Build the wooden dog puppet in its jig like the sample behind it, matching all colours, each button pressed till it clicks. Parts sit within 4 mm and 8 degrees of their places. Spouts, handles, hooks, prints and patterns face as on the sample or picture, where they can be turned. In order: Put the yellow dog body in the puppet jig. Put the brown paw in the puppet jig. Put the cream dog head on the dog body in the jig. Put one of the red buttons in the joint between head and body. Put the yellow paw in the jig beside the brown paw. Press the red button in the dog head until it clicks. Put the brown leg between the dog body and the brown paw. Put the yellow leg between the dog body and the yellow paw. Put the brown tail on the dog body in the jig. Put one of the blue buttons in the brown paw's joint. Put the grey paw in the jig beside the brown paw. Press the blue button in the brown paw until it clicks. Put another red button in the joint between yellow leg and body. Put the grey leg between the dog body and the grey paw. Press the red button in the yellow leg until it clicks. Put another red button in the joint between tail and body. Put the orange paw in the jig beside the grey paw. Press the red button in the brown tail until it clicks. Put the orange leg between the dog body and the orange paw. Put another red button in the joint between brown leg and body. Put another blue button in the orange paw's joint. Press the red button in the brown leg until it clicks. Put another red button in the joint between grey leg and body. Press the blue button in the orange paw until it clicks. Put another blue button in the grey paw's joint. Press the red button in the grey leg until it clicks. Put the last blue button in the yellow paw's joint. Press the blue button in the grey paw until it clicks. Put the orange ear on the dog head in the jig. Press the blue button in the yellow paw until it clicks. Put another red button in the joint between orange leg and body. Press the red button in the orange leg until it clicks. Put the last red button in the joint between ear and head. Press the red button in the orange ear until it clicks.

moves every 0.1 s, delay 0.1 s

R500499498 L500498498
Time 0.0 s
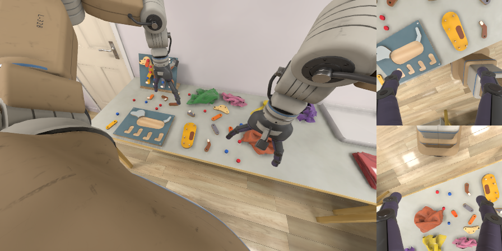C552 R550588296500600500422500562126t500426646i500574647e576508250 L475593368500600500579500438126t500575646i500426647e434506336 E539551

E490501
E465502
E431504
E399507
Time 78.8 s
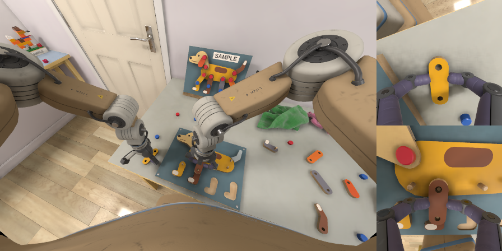C554 R514632293500600499592500461023t500478630i500518630e558532302 L456641303500600500419500559023t500520629i500480629e416535301 E500553

R500503499
R501503499
R501503499
R501502499 Lt500488494i500519490
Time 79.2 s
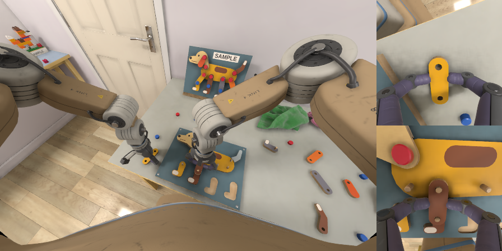C554 R514634293500600499592499461023t500478630i500518630e557533302 L456640303500600500419500559022t500520629i500480630e416535301 E500553

R500501499 Li500518491
hold
Lt500489495
R501500499t500509497i500485492
R501499499
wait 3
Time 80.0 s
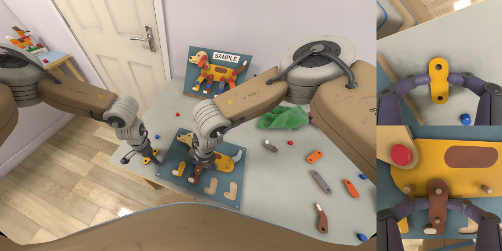C554 R514635293500600499592500461023t500478629i500518630e557534302 L456640303500600500419500559022t500520629i500481630e416535301 E500553

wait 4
Rt500507498i500489495 L501498499
Rt500502500i500496499 L501495499
Rt500499500i500501500 L500491499
Rt500496500i500503500 L500488499
Rt500495500i500504500 L501487499
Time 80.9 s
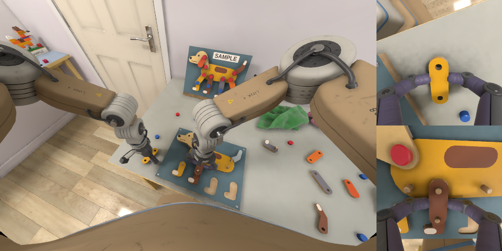C554 R514635293500600499592500461025t500477630i500519630e557533302 L456638303500600500419500559022t500520629i500481630e415534301 E500553

R500498499 L502486499
R500496499i500502500 L504486497500499500500
R501494499t500499500i500502500 L509486492500497500500i500517492
R503489499t500501500i500502500 L522485484500493500500
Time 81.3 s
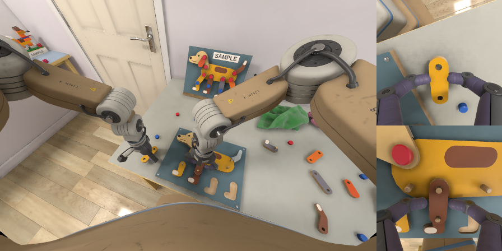C554 R514634293500600499592500461033t500473630i500522630e557533302 L457633302500600500418500558022t500520629i500481630e415531300 E500553

R507484499t500502500 L533486476500491500500
R521483500500498500500 L539487472500489500500t500490495
R536487501500497500500 L538489473500489500500e539497502
R551492501500497500500 L529493480500492500500e532497500
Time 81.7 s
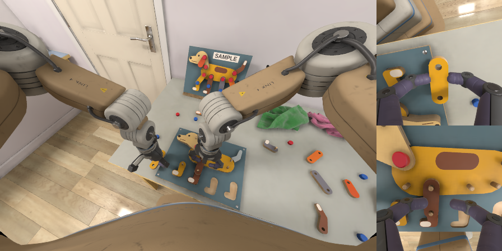C554 R520628294500600499593500463033t500475629i500524631e562529302 L470628293500600500411500546022t500520629i500480630e425529302 E500553

R562496501500496500500 L517496487500496500500
R565498502500495500500 L506498495
R567499502500495499500
R566499502500496499500
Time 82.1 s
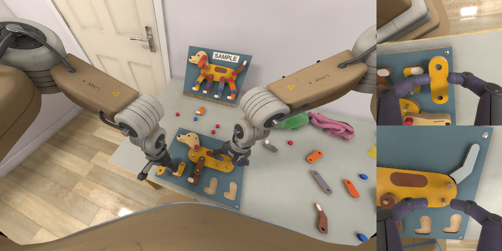C554 R544627295499600499595501468033t500475629i500524631e584526301 L476627289500600500409500541022t500520629i500480630e434528302 E500553

R566499501500496499500
R566499501500495499500e567510464
R566500502500495499500e564515457
R568503502500496499500
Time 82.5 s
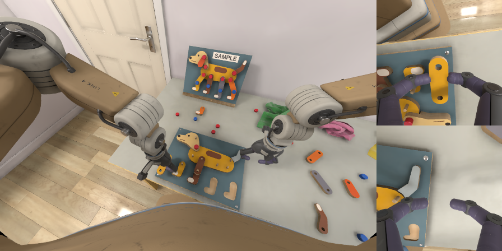C554 R572627296500600499597500475033t500475629i500524631e612527290 L476627289500600500409500542022t500520629i500480630e434528302 E500553

R566506502501496499500
R559507501501496499500e535515456
R553506501500496499500
R536504500500497499500
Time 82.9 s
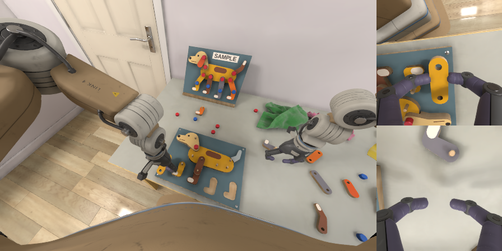C554 R598630297500600500598500480033t500475629i500524631e632532271 L476627289500600500409500542022t500520629i500480630e433528302 E500553

R519501501
R506500500
hold
hold
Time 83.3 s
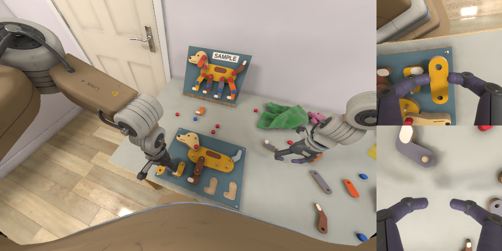C554 R605631298500600500598500482033t500475629i500524631e636535264 L476627289500600500409500542022t500520629i500480630e433528302 E500553

R499498499
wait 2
R498498500
L498499499
R498498499
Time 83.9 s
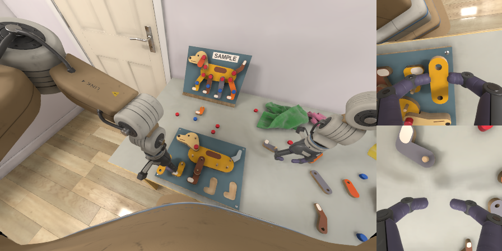C554 R605631298500600500598500482033t500475629i500524631e636535264 L476627289500600500409500542022t500520629i500480630e433528302 E500553

hold
R499498499
hold
B500501496
B500502486
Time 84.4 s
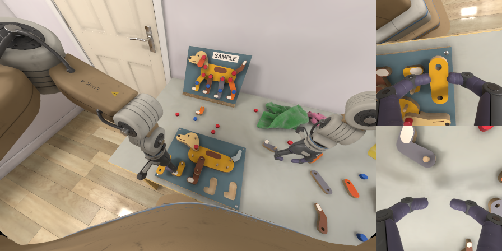C554 R605631298500600500598500482033t500475629i500524631e636535264 L476627289500600500409500542022t500520629i500480630e433528302 E500553

B500505471
B501507456
B501510443
B502511433
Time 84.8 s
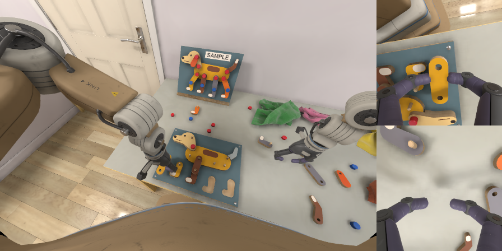C554 R605631298500600500598500482033t500475629i500524631e636535264 L476627289500600500409500542022t500520629i500480630e433528302 E500553

B502512428
B502512423
B501512425
L499499498 B501512430
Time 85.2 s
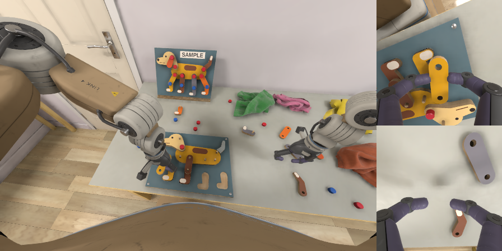C554 R605631298500600500598500482033t500475629i500524631e636535264 L476627289500600500409500542022t500520629i500480630e433528302 E500553

B501510441
B501508450
B501506465
B501503482
